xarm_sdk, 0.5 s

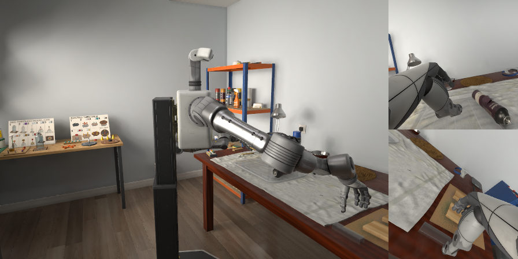R 671 -367 137, 0 0 -100, 94 33 0, 89, tips 10 -1 134, 24 103 135, 6 105 135, -11 106 132. L 499 401 203, 66 -24 -71, -73 -42 -54, 31, tips 13 -18 134, 16 -84 135, 7 -47 80, -11 -43 71. Base. Camera -44 -1266 660, 7 98 -19, 100 -7 -2
right.set_servo_cartesian([671.2, -366.7, 137.2, 180.0, -0.3, 109.3])
right.set_gripper_position(730)
right.move_thumb(10.2, -1.1, 133.5)
right.move_index(24.4, 103.5, 135.4)
right.move_middle(6.5, 104.9, 135.3)
right.move_ring(-11.4, 106.4, 131.6)
left.set_servo_cartesian([499.4, 401.3, 202.5, -142.7, -26.9, -79.3])
left.set_gripper_position(252)
left.move_thumb(13.3, -18.3, 134.1)
left.move_index(16.3, -83.5, 135.3)
left.move_middle(6.7, -46.8, 80.2)
left.move_ring(-10.6, -43.4, 71.1)
base.move(0.0, 0.0, 0.0)

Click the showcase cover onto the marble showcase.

right.set_servo_cartesian([668.8, -365.2, 104.3, 180.0, -0.2, 109.4])
right.set_gripper_position(566)
right.move_thumb(12.0, 9.9, 133.5)
right.move_index(24.4, 93.7, 135.4)
right.move_middle(6.4, 94.9, 135.3)
right.move_ring(-11.3, 97.0, 131.6)
left.set_servo_cartesian([499.0, 401.0, 202.8, -142.7, -26.9, -79.3])
left.set_gripper_position(253)
left.move_thumb(13.0, -18.6, 134.1)
left.move_middle(6.8, -46.8, 80.0)
base.move(0.0, 0.1, 0.0)
